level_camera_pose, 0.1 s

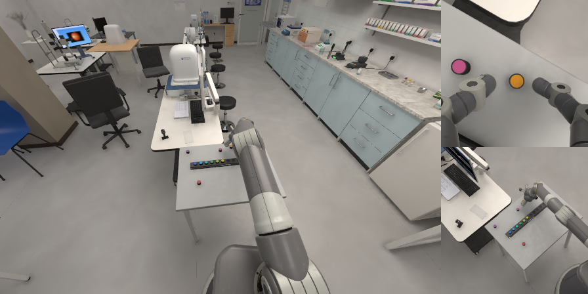R 82 834 856, -23 89 40, 83 -4 56, 44, tips 0 -35 176, 30 123 159, 0 32 178, -30 125 157. Camera 898, 0 72 70, 100 0 0
R520708464477589540583496556044t500500500i500500500m500500500r500500500

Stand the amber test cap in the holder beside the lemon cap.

R521711466479588542585495552045t500499500i500502498
